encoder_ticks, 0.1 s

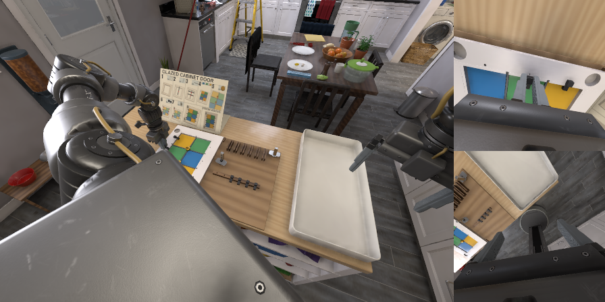R joints 144 -4 -133 106 -31 41 -159, 456 -24 1305, 0 0 -100, 0 -100 0, 110. L joints 60 88 -104 78 -47 7 20, 262 720 945, 0 0 -100, 89 46 0, 13. Torso joints 925. Base. Head 48 50. Camera 101 58 1616, 43 48 -77, 74 -67 0
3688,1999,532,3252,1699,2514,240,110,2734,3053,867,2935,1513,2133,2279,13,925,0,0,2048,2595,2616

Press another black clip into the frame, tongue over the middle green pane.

3688,1999,532,3253,1699,2514,240,110,2726,3047,863,2932,1526,2131,2288,0,925,0,0,2048,2594,2616
